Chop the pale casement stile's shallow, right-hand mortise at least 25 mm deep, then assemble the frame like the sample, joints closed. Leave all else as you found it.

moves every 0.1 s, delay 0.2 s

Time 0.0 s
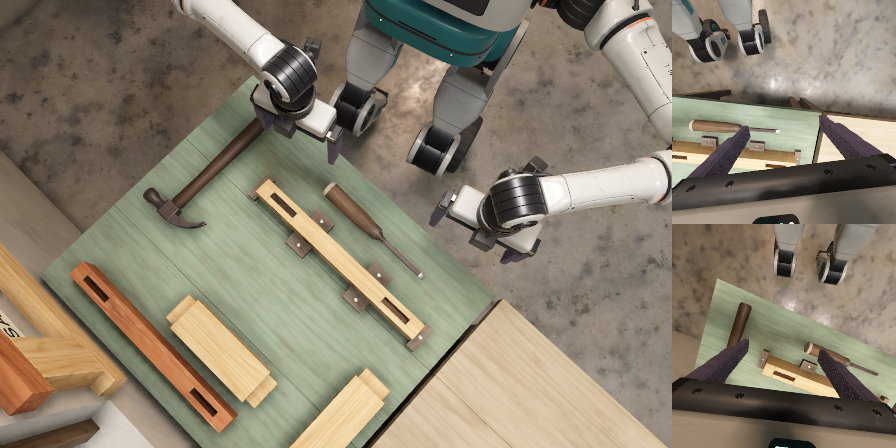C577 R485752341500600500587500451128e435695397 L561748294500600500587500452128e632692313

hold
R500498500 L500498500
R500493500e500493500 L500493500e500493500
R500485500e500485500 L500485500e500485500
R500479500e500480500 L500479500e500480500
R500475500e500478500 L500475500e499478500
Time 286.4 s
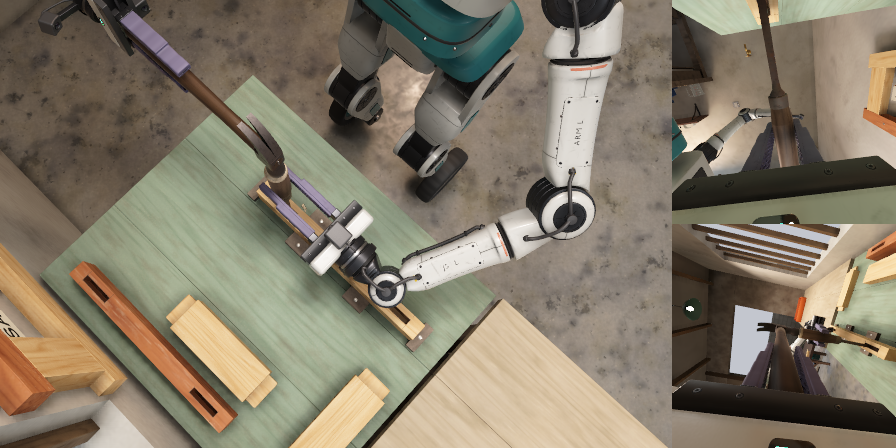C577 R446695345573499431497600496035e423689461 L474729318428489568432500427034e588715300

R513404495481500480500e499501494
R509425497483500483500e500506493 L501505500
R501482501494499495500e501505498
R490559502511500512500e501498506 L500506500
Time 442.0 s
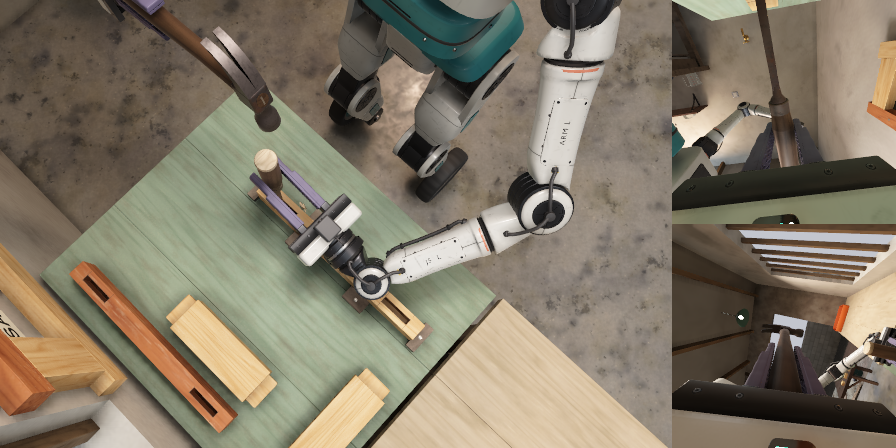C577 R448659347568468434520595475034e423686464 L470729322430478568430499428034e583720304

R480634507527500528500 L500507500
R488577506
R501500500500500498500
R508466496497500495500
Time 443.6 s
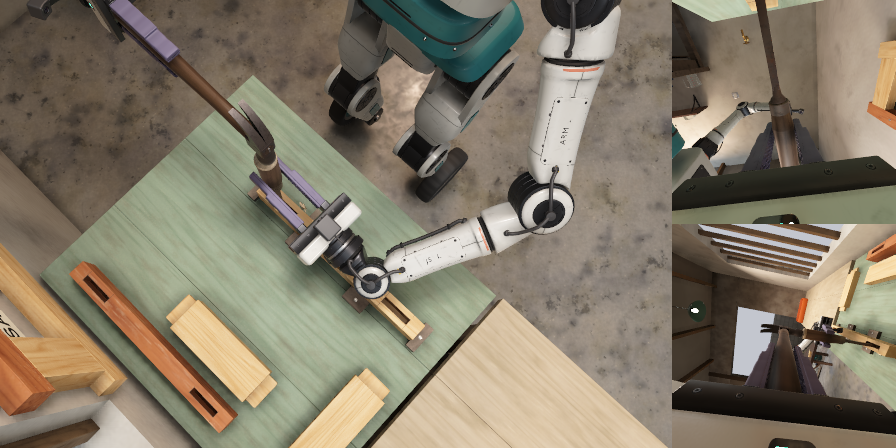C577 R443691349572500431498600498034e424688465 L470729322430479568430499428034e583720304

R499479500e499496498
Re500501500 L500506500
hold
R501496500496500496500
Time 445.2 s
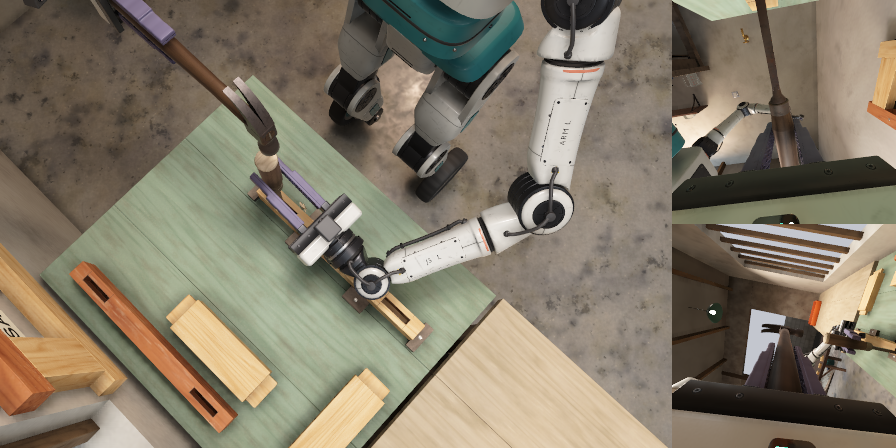C577 R444689349572501431497600497034e423686465 L470729322430478568430499428034e583720304

R508466496496501494500e499491504
R510447496493500491500e498489502
R512414496484500485500e499496499 L501507500
R512407497480500480500e499503494 L501506500
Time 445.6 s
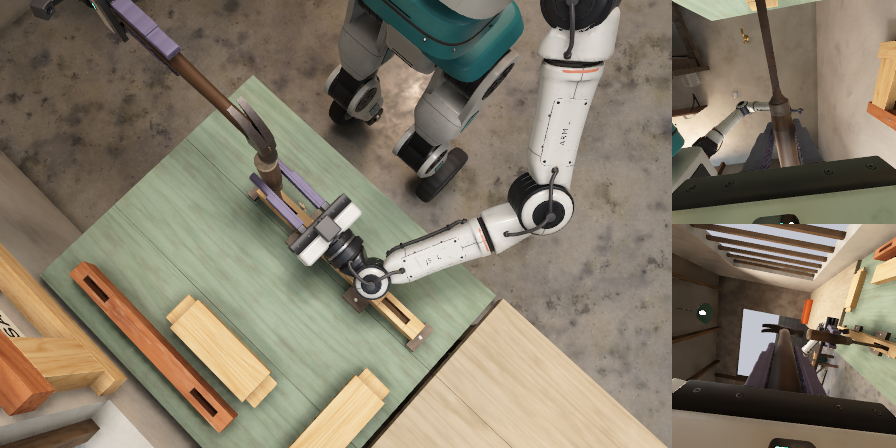C577 R445683349572490431505599491034e423686465 L470729322430478568430499428034e583720304

R505451499489499488500e500504496
R496518500503499503500e500501499
R486596502519500520500e501498505
R479636506527501528500e500498502
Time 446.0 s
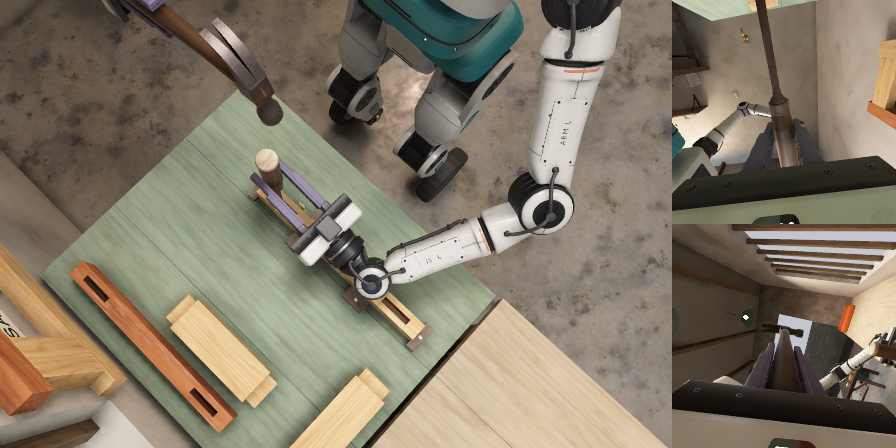C577 R448662348569471434518596477034e423687464 L470729322430478568430499428034e583720304

R488578506515500514500e501502501
R500498500501500499500e501500503
R502452495502501497500e497485502
R499429494502500496500e495478498
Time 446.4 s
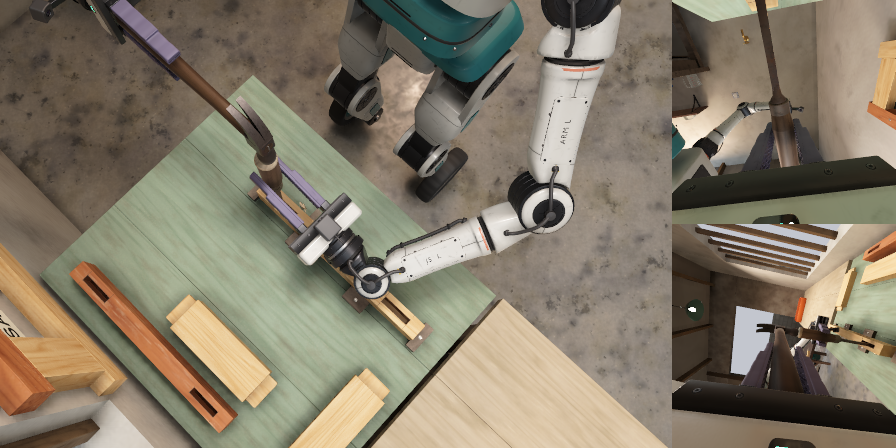C577 R442695350573499431498600496036e423687464 L470729322430479568430499428034e583720304

R498443497e496483496
R499479500499500498500e499495499
Re500501500
Re500503499
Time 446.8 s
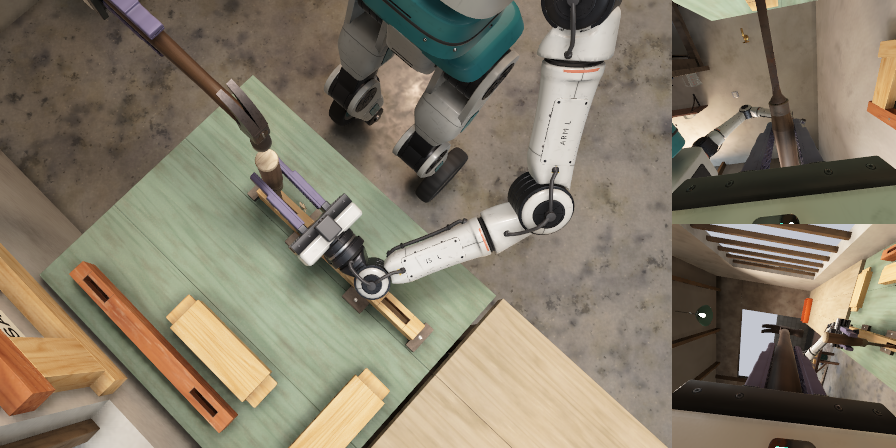C577 R442675348572501431500600501034e422680464 L470729322430478568430499428034e583720304

Re500504498
Re500505498
hold
R503491499495500495500
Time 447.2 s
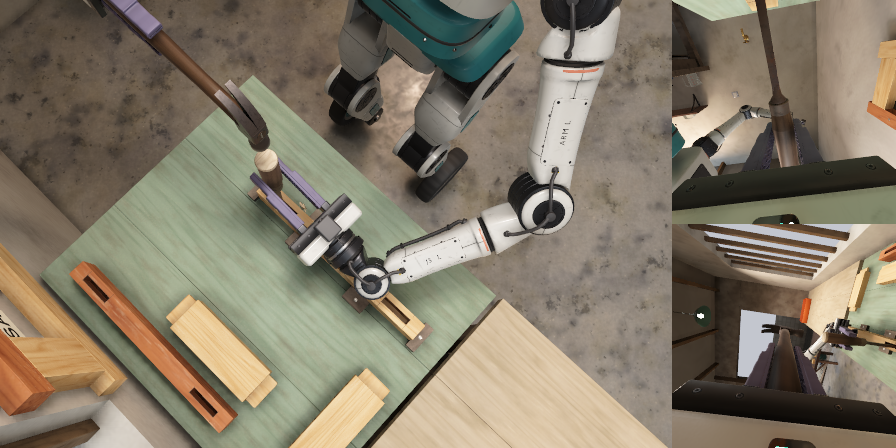C577 R442674348572500431500600500034e422680464 L470729322430478568430499428034e583720304

R514463497483500485500
R521443497473500477500
R513471500
R499524501501500502500
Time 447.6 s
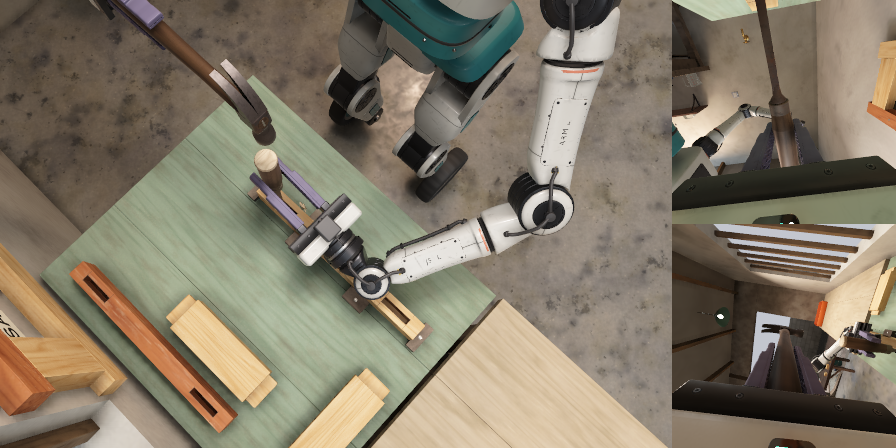C577 R446664347571480432513598484034e422683464 L470729322430478568430499428034e583720304

R486594504520500521500
R479634507528501529500
R488577506515500514500
R501500500499500498500
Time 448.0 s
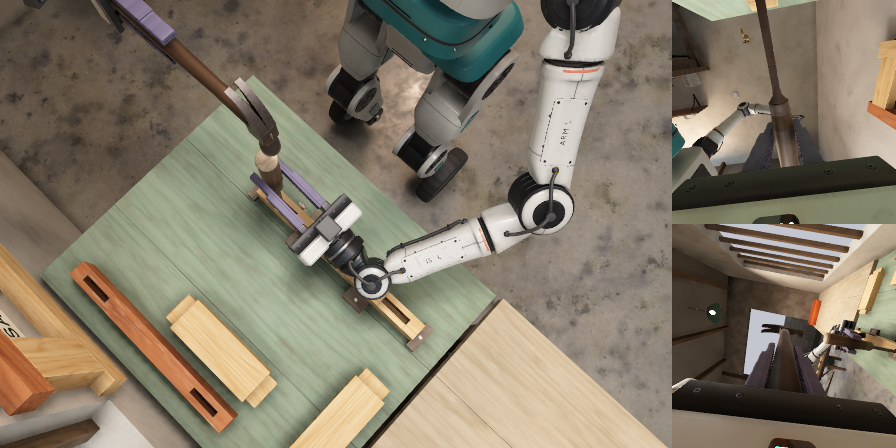C577 R444688349572501431497600498034e423686465 L470729322430478568430499428034e583720304

R507466496496501495500
R510446496493500491500 L501507499
R512414496484500484500e498493498
R512408496480500480500e498498493 L500506500
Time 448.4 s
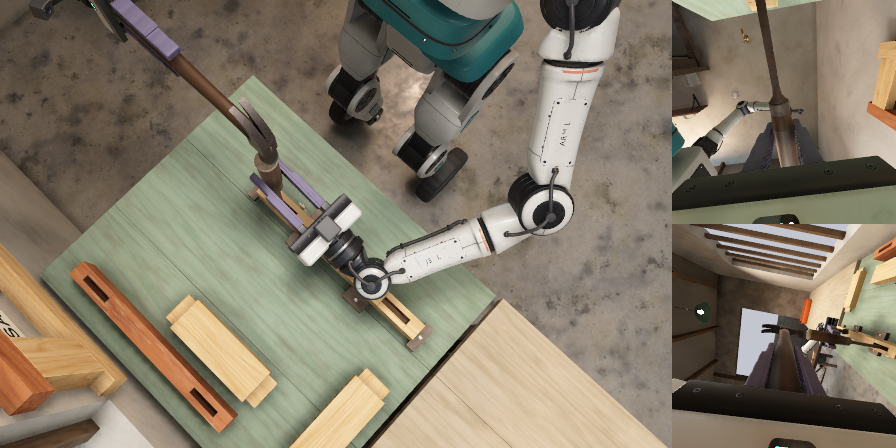C577 R445683348572491431504600491034e423688465 L470729322430478568430499428034e583720303

R505451498489500488500e500502497
R497518501503499502500e501501502
R485596504520500520500e501497506 L500507500
R479636507527500529500e500497502
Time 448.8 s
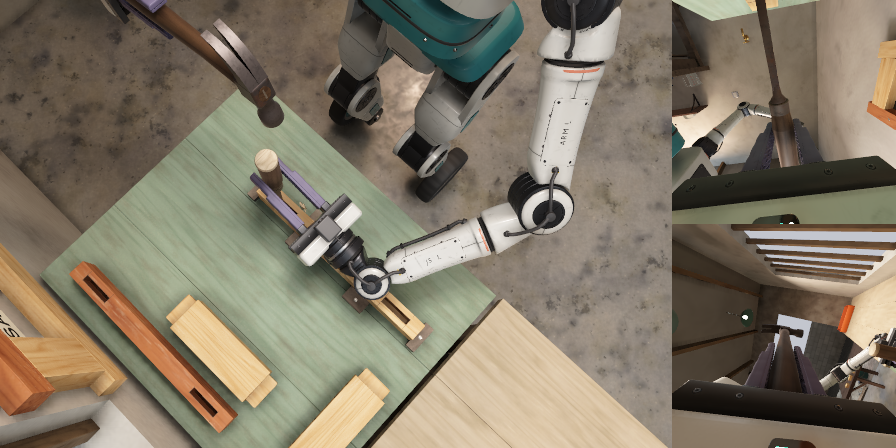C577 R448662347569471434518596478034e423687464 L470729322430478568430499428034e583720304

R488578505514500514500e500502499
R500500500503501501500e501501503
R502453495504501499500e497486501
R499430495504500497500
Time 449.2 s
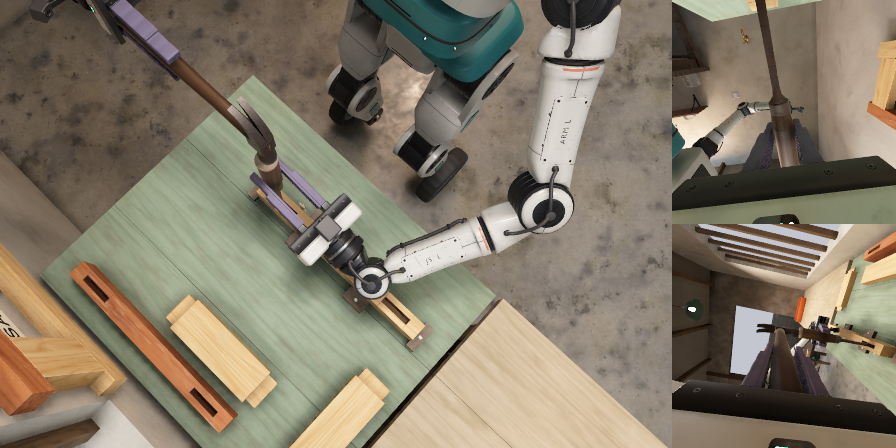C577 R442695350573500431497600497036e423687464 L470729322430479568430499428034e583720304

R498443497500500497500
R499478500
L500506500
R500496499496500496500
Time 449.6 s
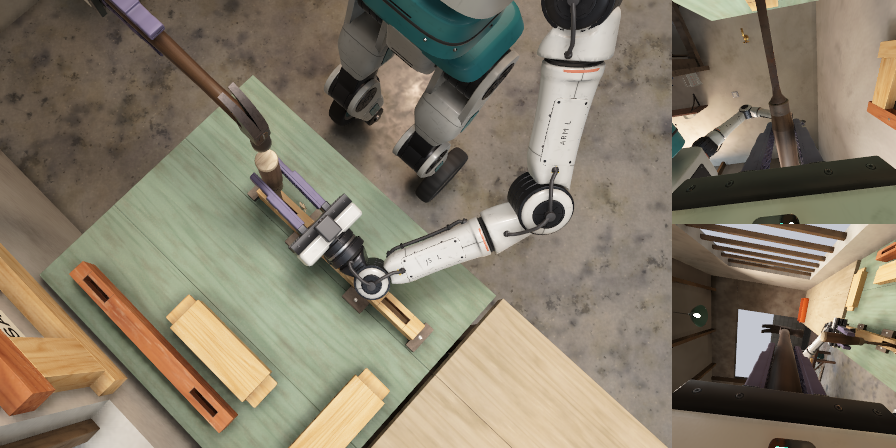C577 R442675348572504431497600503034e422680464 L470729322430478568430499428034e583720304

R501497499495500495500
hold
hold
R511464498482500485500
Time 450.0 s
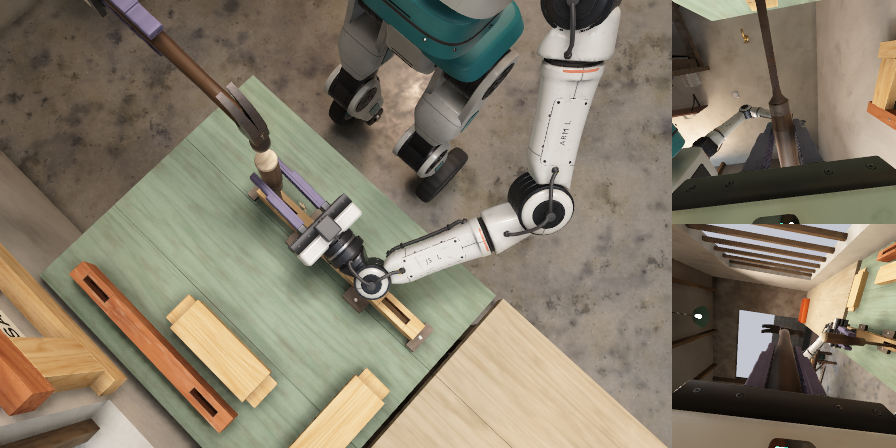C577 R442674348572501431499600501034e422681464 L470729322430478568430499428034e583720304

R519440497470500475500
R511469500
R498525502502500502500
R487594504520500521500
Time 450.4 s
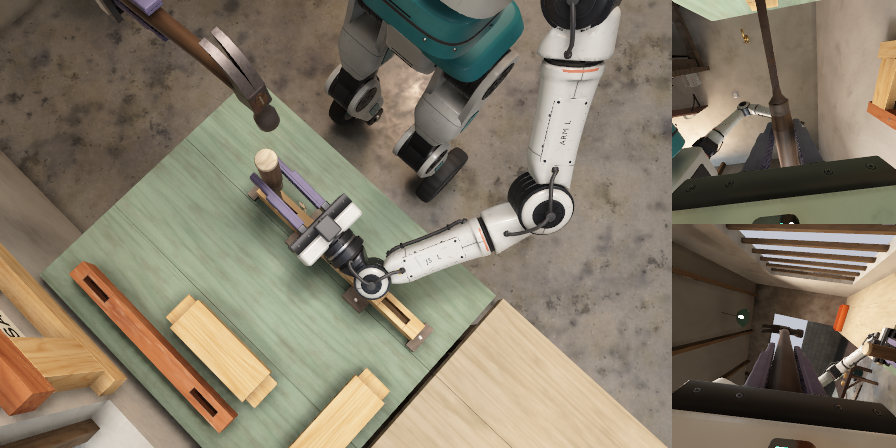C577 R448660347568468435520595475034e423687463 L470729322430478568430499428034e583720304

R481634507527500528500e499492503
R489578505514500513500e499496500
R501501501500501498500e501500504 L501507500
R507466497497501495500e500496504
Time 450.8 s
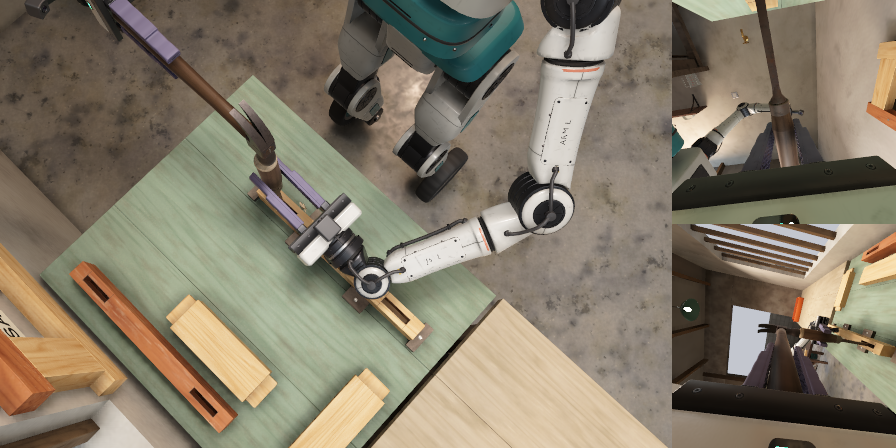C577 R442696350573501431496600497040e423687464 L470729322430479568430499428034e583720304

R509446495493500492500e499495501
R511415495484500484500e499499497
R511407496480500480500e499504493 L501506500
R505451499488499488500e500504495
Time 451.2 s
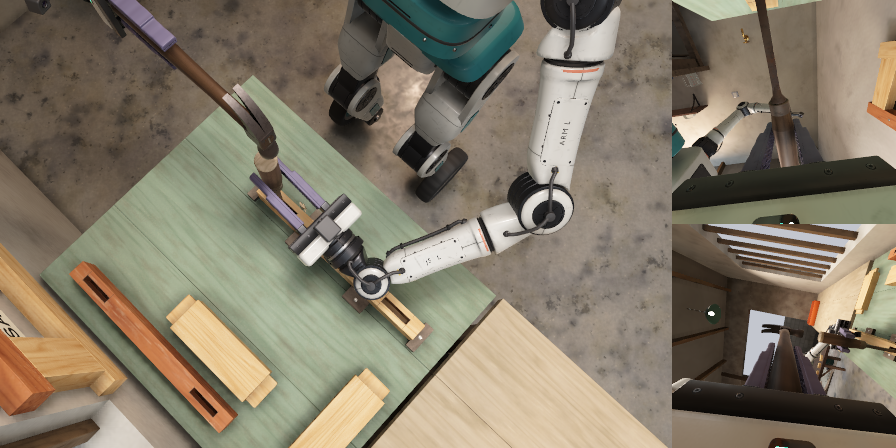C577 R445679348571487431507599488034e423687465 L470729322430478568430499428034e583720304

R497518501502499502500e500501499
R486597503520500520500e501497506
R480635507528501529500e500498503 L500506500
R488578506515500514500e501502501
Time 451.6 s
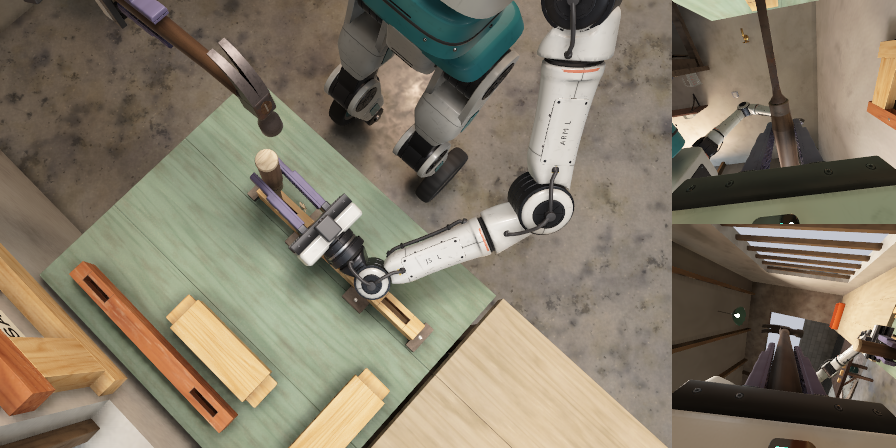C577 R446671348571481433511598484034e423686464 L470729322430478568430499428034e583720304

R500499500501501498500e501501503
R502452495501501497500e497485502
R499429494502500497500e495477499
R499442497500500497500e496482497
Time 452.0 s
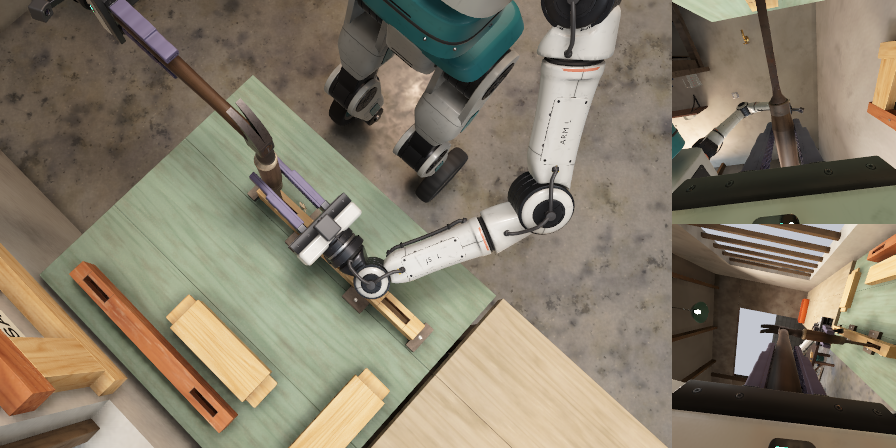C577 R442692349572498431499600497034e423687464 L470729322430479568430499428034e583720304

R500479500e499495499
Re500502499
hold
R502491499494500494500
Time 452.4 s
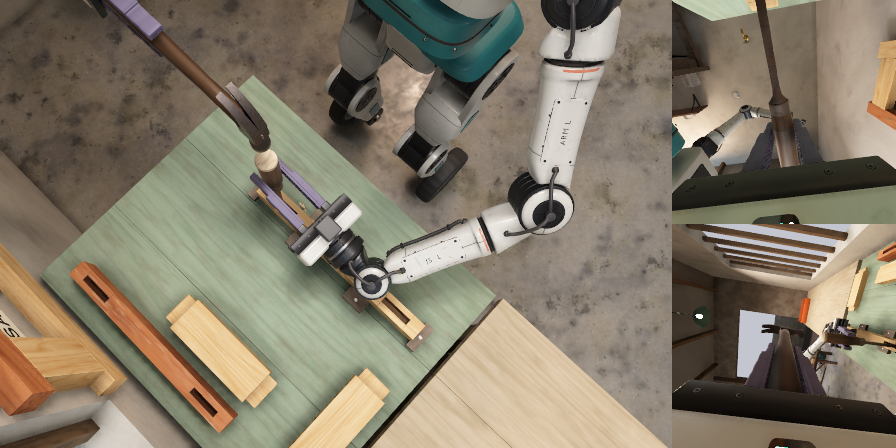C577 R442675348572501431499600501034e422680464 L470729322430479568430499428034e583720304

R510466499481500484500
R515447501471500475500
R508474502482500484500
R498525501501500502500
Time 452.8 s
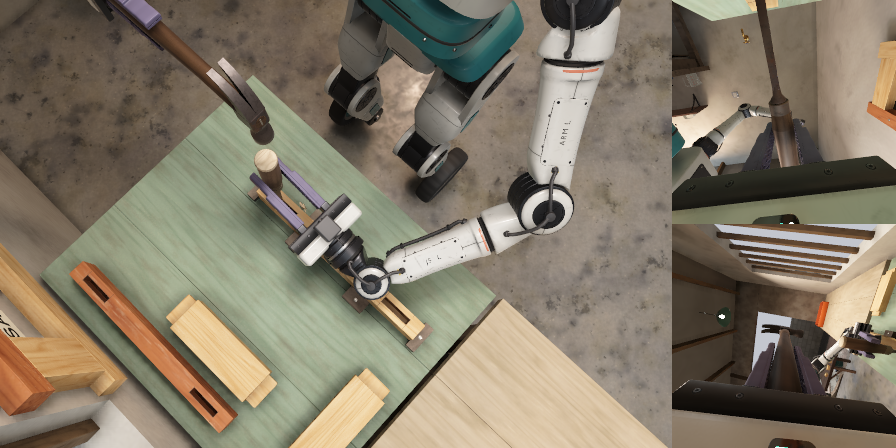C577 R446662348569470434519595477034e423687464 L470729322430478568430499428034e583720304

R489595502519500521500
R483635505528500528500
R490578505515500514500
R501500500499500498500
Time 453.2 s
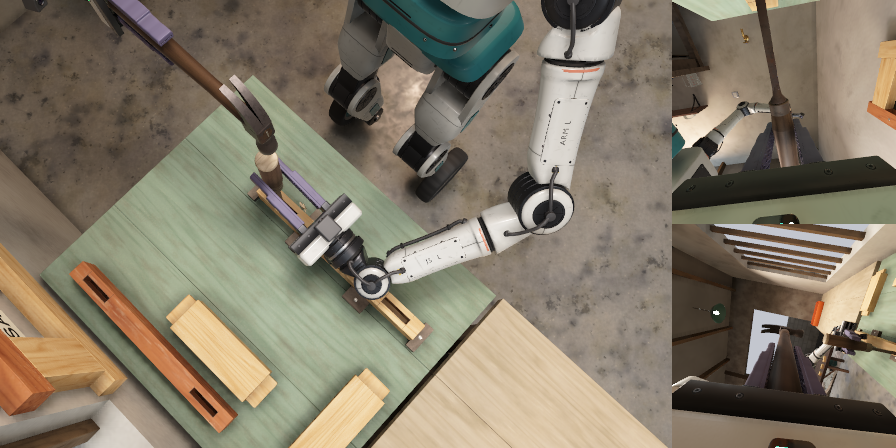C577 R443690349572498431499600496034e423687464 L470729322430478568430499428034e583720304

R506466497497501495500
R508447496493500492500 L501507499
R510414497484500484500e498492500
R511406498480500479500e498497495 L500506500
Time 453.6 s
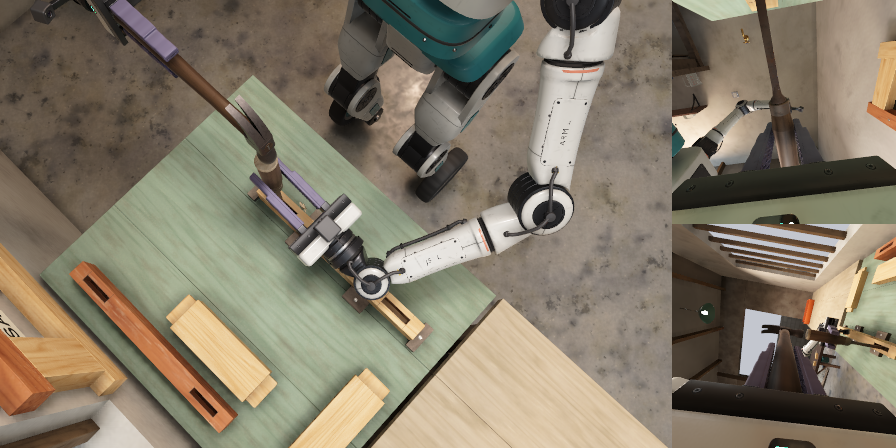C577 R443685349572489431506599489034e424689464 L470729322430478568430499428034e583720304

R504451499489500489500e500502497
R497518500503499503500e501502501
R487597501520500520500e500498503 L500506500
R482636505527501528500e500499502
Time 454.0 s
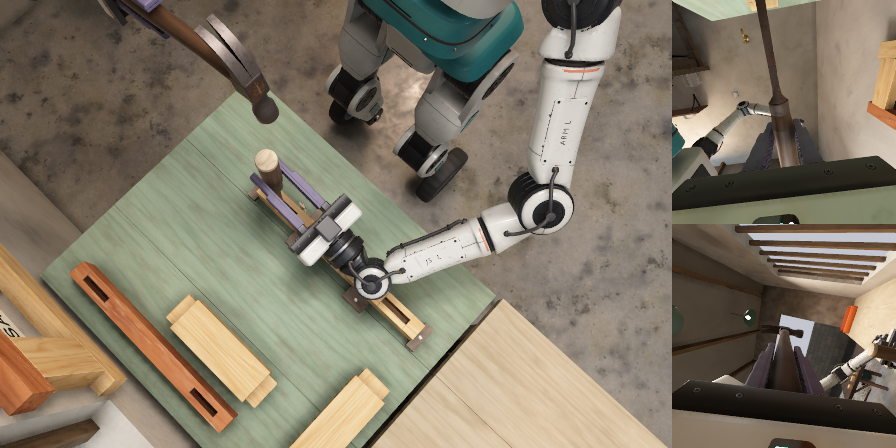C577 R446667348570473434517596479034e423687464 L470729322430478568430499428034e583720304

R490578505514500514500e501502501
R501499500501500498500e500500500
R502451494502500497500e497484502
R499427494504500498500e494473499
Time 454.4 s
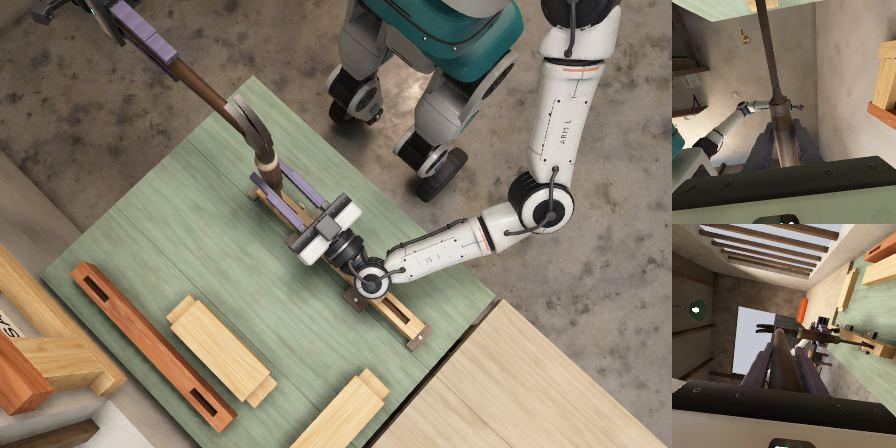C577 R442696350572497431499600495037e423688464 L470729322430479568430499428034e583720304

R499439497e496481498
R500477499e499495499
Re500501499
hold
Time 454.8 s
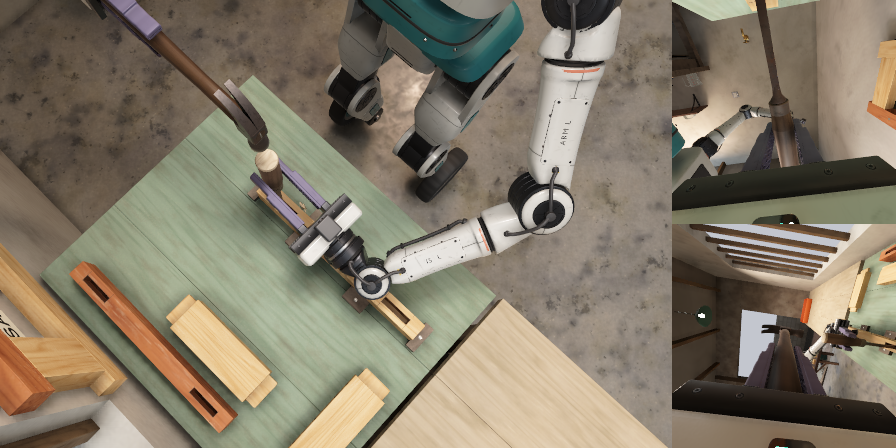C577 R442675348572500431500600500034e422681464 L470729322430478568430499428034e583720304

R503491500494500494500
R515463497482500485500
R523441495473500477500
R515469498484499486500
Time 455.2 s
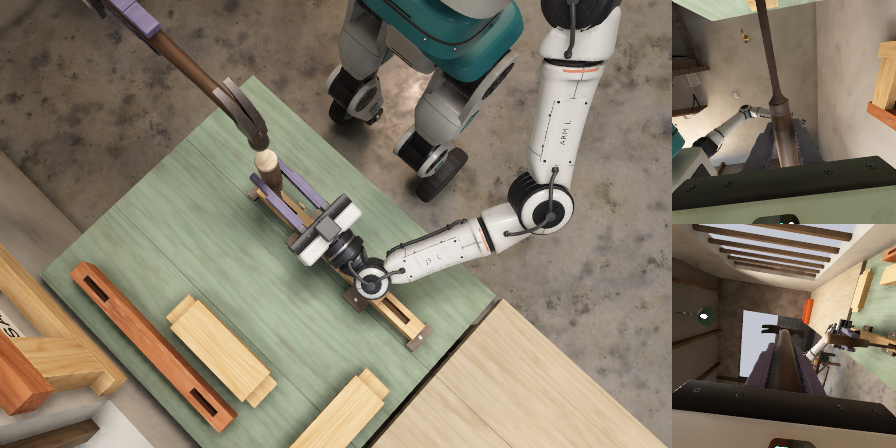C577 R444668347571487431508599490034e422683464 L470729322430479568430499428034e583720304

R500523501502499503500
R485595504520500521500
R478635508527501528500
R487577506514501514500
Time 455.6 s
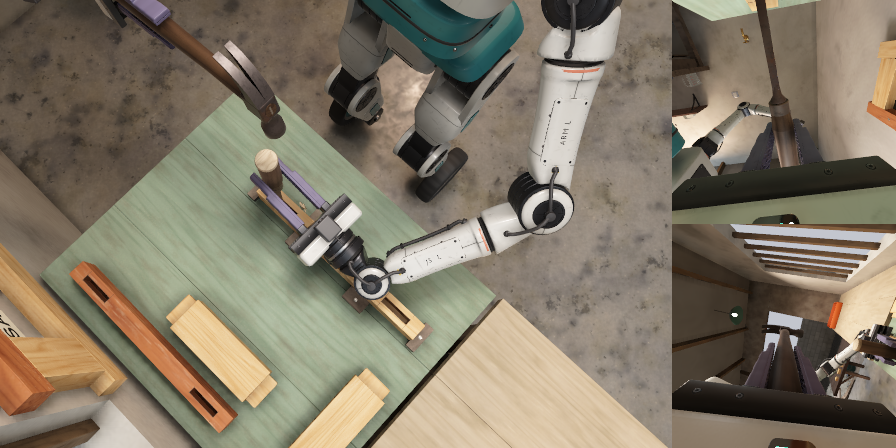C577 R447670347572483433509598485034e423687463 L470729322430478568430499428034e583720304

R501501500500500498500
R508466496497500495500
R510446496493500492500
R512414495484500484500
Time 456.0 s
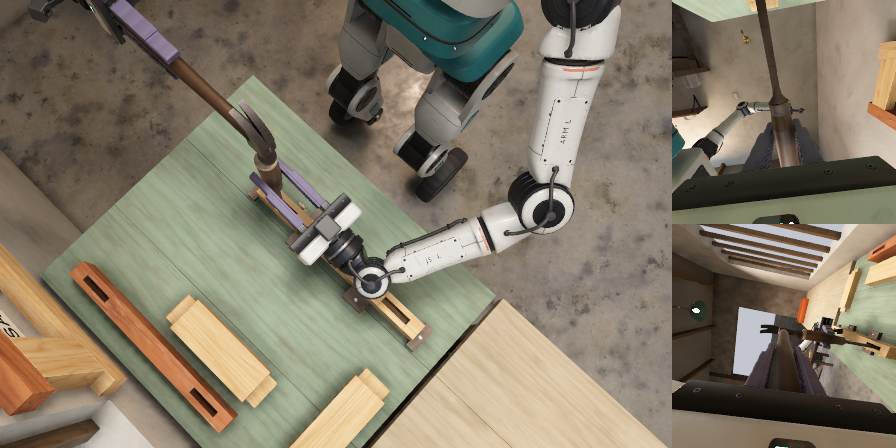C577 R444690348572497431500600496034e424688464 L470729322430478568430499428034e583720304

R513408496480500479500e498499493
R506452498489500488500e499498497 L500505500
R496518501503500503500e500498502
R485597504520500520500e500496505
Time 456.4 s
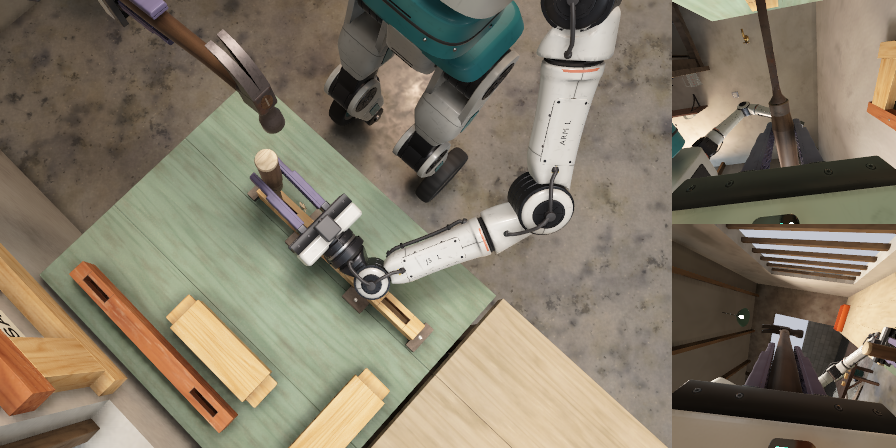C577 R449659347569468434520595475034e423687463 L470729322430478568430499428034e583720304

R478635508527500528500e500498502
R487577506515500514500e501502501
R500499500501501499500e501501503
R502454496501501497500e498487503
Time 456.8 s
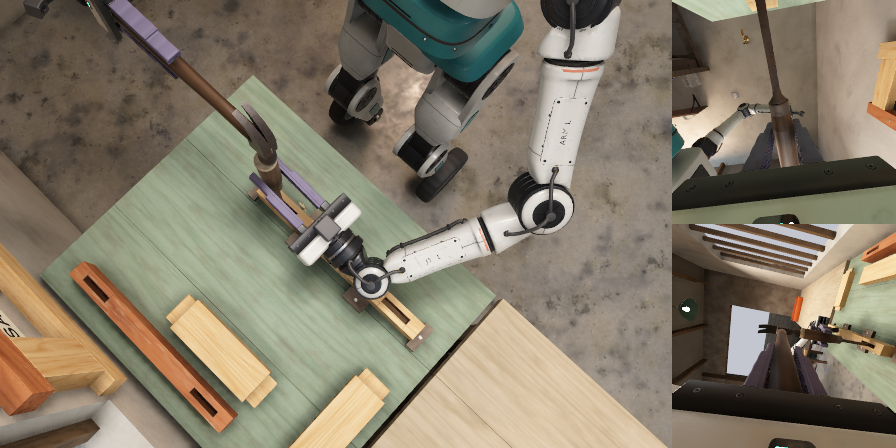C577 R442694349573503432494600499039e423685464 L470729322430479568430499428034e583720304

R500431496501500495500e495479498 L501506499
R499443498e497484499
R500479500e499496499 L501506500
Re500501500
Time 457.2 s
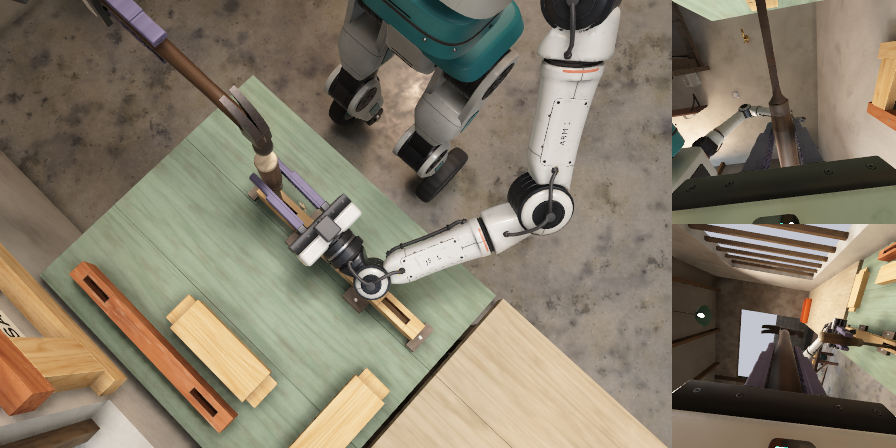C577 R443675348572499431500600499034e422681464 L470729322430478568430499428034e583720304

hold
R502491499494500494500
R512463496482500485500
R520442494473500477500
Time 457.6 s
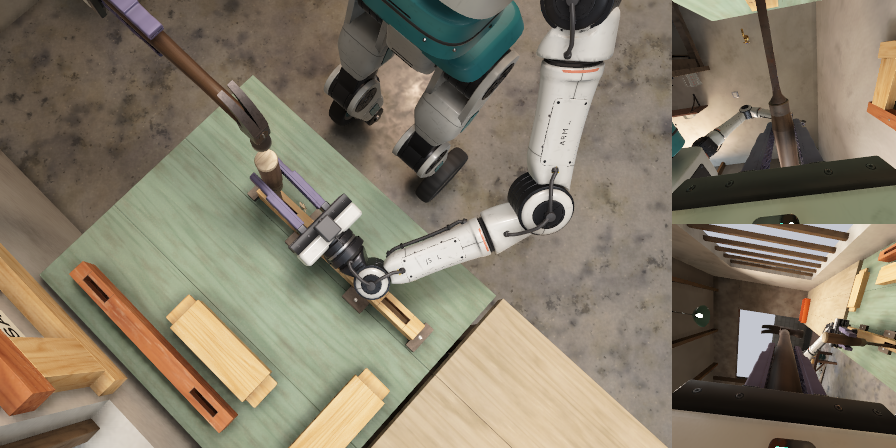C577 R442674348572500431500600500034e422680464 L470729322430478568430499428034e583720304

R512469498484500486500
R498524501502500502500
R485595505520500521500
R479635509527500528500 L500507500
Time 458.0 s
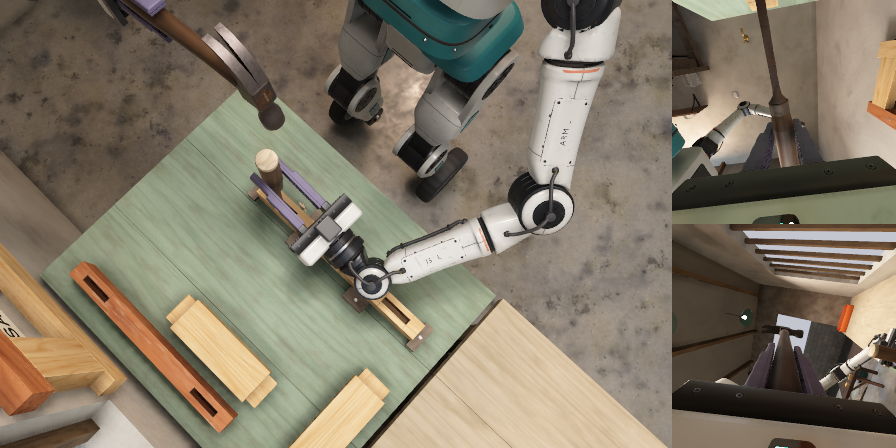C577 R448662346569472434518596478034e423688462 L470729322430478568430499428034e583720304

R488577507514500514500
R502500500500500498500
R508466495497501495500
R510447495493500491500
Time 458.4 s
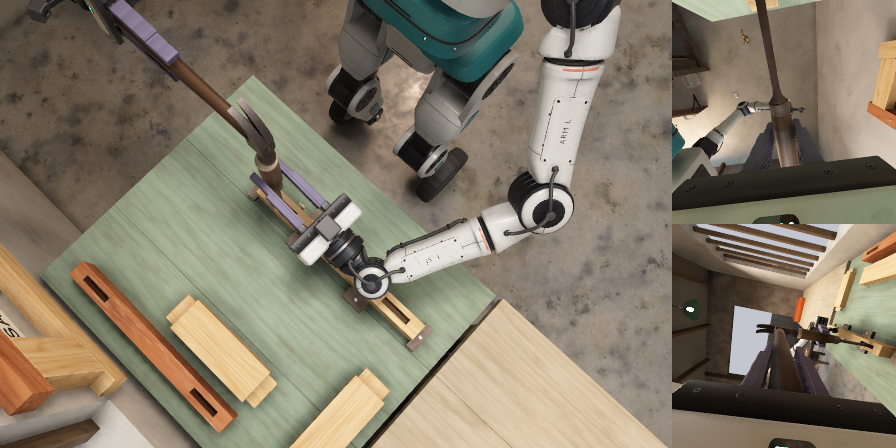C577 R442693349572499431497600496034e423689464 L470729322430479568430499428034e583720304

R511415495483500484500e498494497
R512407495480500480500e498499492
R506451498489499488500e499501494 L500506500
R497518502503499502500e500500500
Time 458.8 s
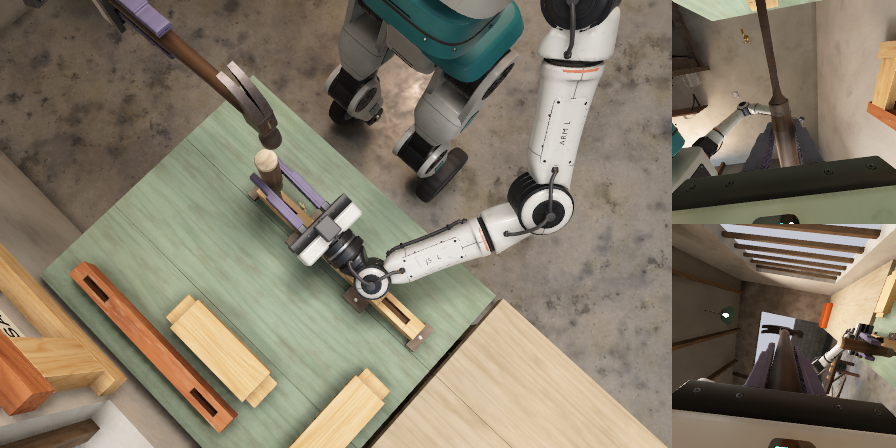C577 R448662346569472433517596477034e423687463 L470729322430478568430499428034e583720304

R484597504519501520500e501497507 L500506500
R478635508527501529500e501498505
R488578507515500514500e501502502
R500499500501500498500e500499501
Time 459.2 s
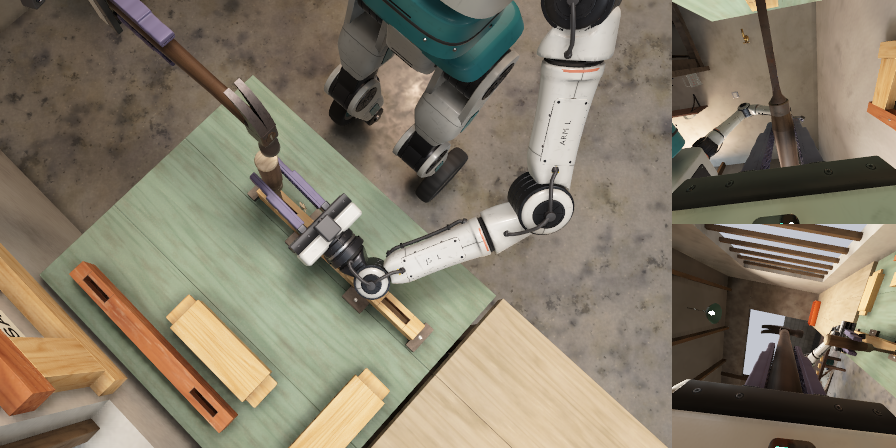C577 R444688348572501431496600498034e423685464 L470729322430479568430499428034e583720304

R502455495503500499500e497483502
R500428495501500496500e495479497
R499444498499500496500e497486498
R500478500e499497498
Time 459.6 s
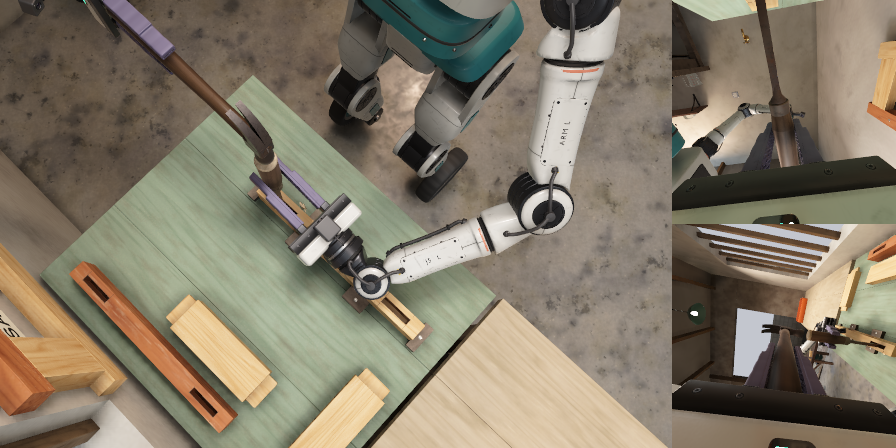C577 R442683348572500431499600499034e423684464 L470729322430478568430499428034e583720304

R499496500e500502499
Re501504501
R500497500496500496500
hold
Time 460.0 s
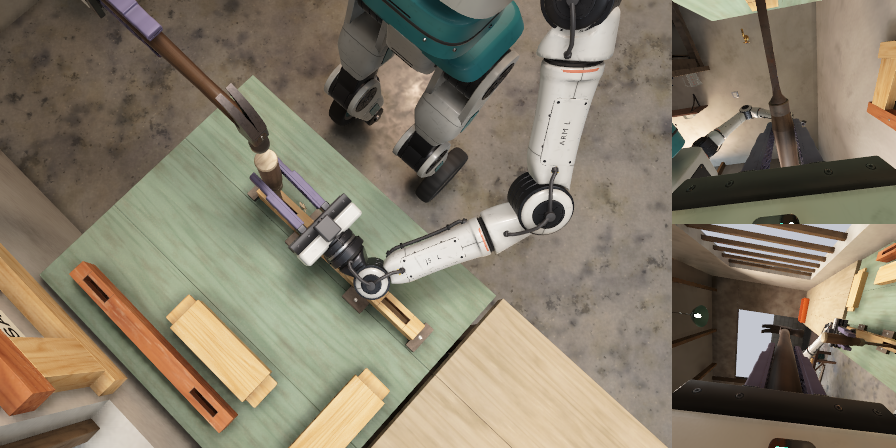C577 R442674348572501431499600501034e422680463 L470729322430478568430499428034e583720304

R502492499495500495500
R513464498483500485500
R521442499472500477500
R512471501
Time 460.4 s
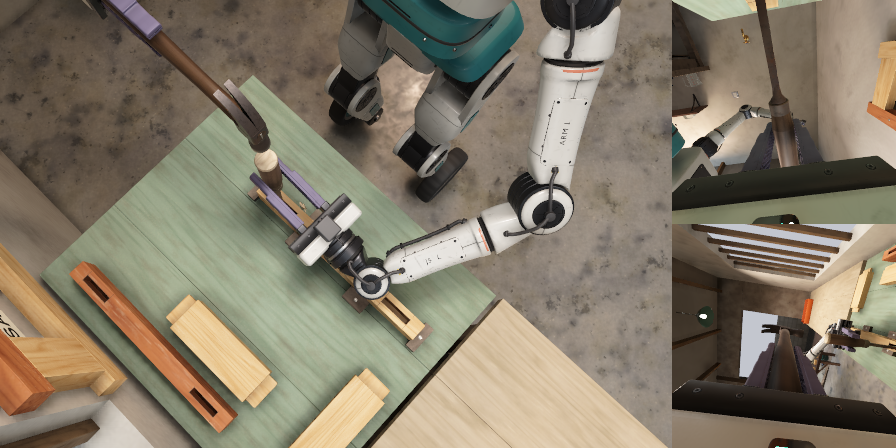C577 R443672347572495431503600496034e422681464 L470729322430478568430499428034e583720304

R498524502502500502500
R486595504520500521500
R480634507527501528500
R488578505
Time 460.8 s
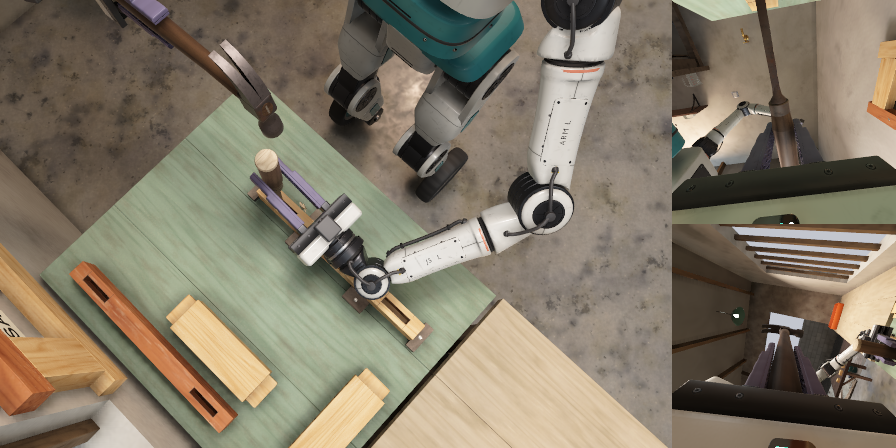C577 R446671348571482432510598484034e423687464 L470729322430478568430499428034e583720304

R501501500500500498500
R508466497497500495500 L501507499
R510446496493500491500
R512414496484500484500e498493499 L500506500
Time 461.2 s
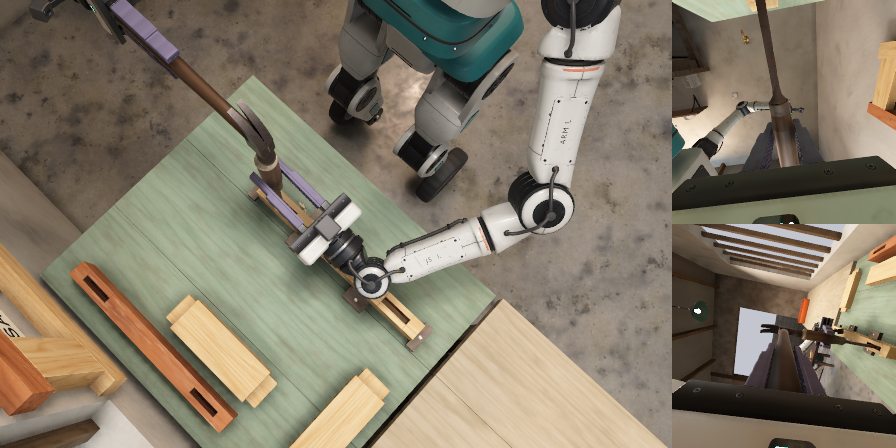C577 R444691349572496431500600495034e424689465 L470729322430478568430499428034e583720304

R512408496480500480500e498498494
R505451498489500489500e499501495
R496517501503499503500e501501502
R485596504519500520500e501497506 L500506500
